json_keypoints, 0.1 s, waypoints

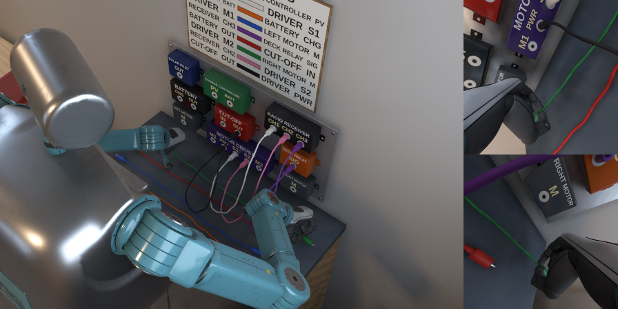R 481 -296 32, -4 -37 -93, 98 -18 3, 0, tips 18 36 106, 19 53 108, 6 43 68. L 483 214 32, 4 38 -93, -100 2 -3, 0, tips 18 -36 106, 19 -54 108, 6 -43 68. Base. Camera -295 -671 1308, 52 42 -74, 64 -77 0
{"right": {"points": [485.8, -251.6, 143.6, 471.4, -294.3, 31.9, 491.0, -298.0, 32.5], "thumb": [17.6, 36.1, 106.3], "index": [19.1, 53.3, 107.7], "middle": [6.1, 43.4, 68.1]}, "left": {"points": [478.2, 169.3, 143.3, 472.8, 214.6, 31.9, 492.8, 214.1, 32.5], "thumb": [17.5, -36.1, 106.3], "index": [19.1, -53.6, 107.6], "middle": [6.4, -43.3, 67.6]}, "base": [0.0, 0.0, 0.000]}

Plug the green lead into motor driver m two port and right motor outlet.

{"right": {"points": [486.3, -251.3, 143.4, 471.8, -294.0, 31.7, 491.4, -297.6, 32.4], "thumb": [17.4, 39.4, 104.8], "index": [19.6, 50.5, 106.0], "middle": [6.1, 43.4, 67.9]}, "left": {"points": [478.1, 169.2, 142.7, 472.4, 214.5, 31.3, 493.1, 214.0, 31.9], "thumb": [18.2, -39.2, 104.9], "index": [19.4, -51.7, 106.6], "middle": [6.3, -43.3, 67.5]}, "base": [-0.5, 0.5, 0.000]}
